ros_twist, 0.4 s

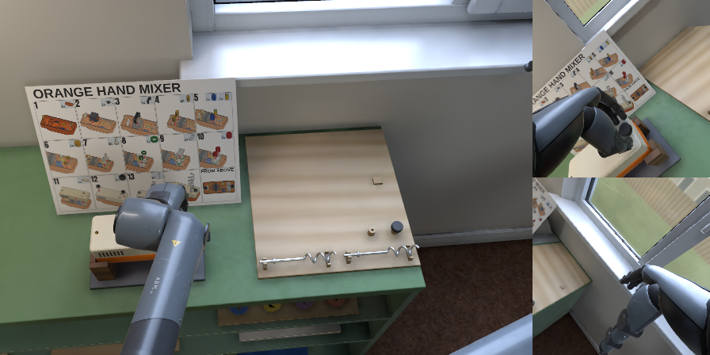R 421 -331 405, 0 0 -100, 100 0 0, 96, tips 17 -13 122, 29 106 123, 6 107 125, -18 107 121. L 557 335 161, -1 -1 -100, -91 41 1, 31, tips 17 -23 123, 26 -71 125, 6 -70 124, -13 -40 66. Camera 104 381 1011, 48 -24 -84, -41 -91 4

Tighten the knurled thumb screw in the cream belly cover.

right_twist: {linear: {x: 0.000, y: 0.000, z: 0.000}, angular: {x: 0.00, y: 0.00, z: 0.00}}
right_gripper: {position: 0.096}
right_thumb: {thumb_x: 0.000, thumb_y: 0.000, thumb_z: 0.000}
right_index: {index_x: 0.000, index_y: 0.000, index_z: 0.000}
right_middle: {middle_x: 0.000, middle_y: 0.000, middle_z: 0.000}
right_ring: {ring_x: 0.000, ring_y: 0.000, ring_z: 0.000}
left_twist: {linear: {x: 0.001, y: -0.001, z: -0.005}, angular: {x: 0.00, y: 0.01, z: 1.53}}
left_gripper: {position: 0.031}
left_thumb: {thumb_x: 0.000, thumb_y: 0.000, thumb_z: 0.000}
left_index: {index_x: 0.000, index_y: 0.000, index_z: 0.000}
left_middle: {middle_x: 0.000, middle_y: 0.000, middle_z: 0.000}
left_ring: {ring_x: 0.000, ring_y: 0.000, ring_z: 0.000}
